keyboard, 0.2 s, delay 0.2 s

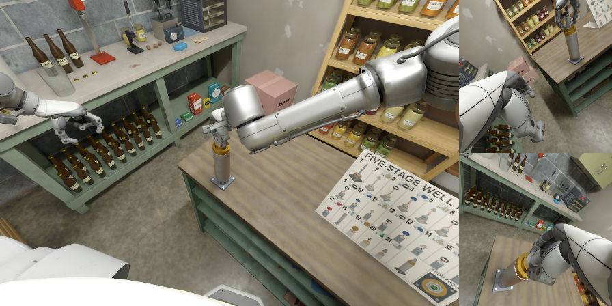R -28 463 449, -1 100 1, -38 -1 93, 31, tips 15 27 134, 26 73 135, 7 74 135, -11 44 65. L -464 454 455, 5 100 -6, -73 0 -69, 37, tips 13 -14 128, 16 -88 129, 7 -47 80, -11 -43 71. Base. Camera 707, 0 76 65, 100 0 0

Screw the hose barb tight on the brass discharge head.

R> e18 x15 thumb 0 1 -1 ring 0 0 -1
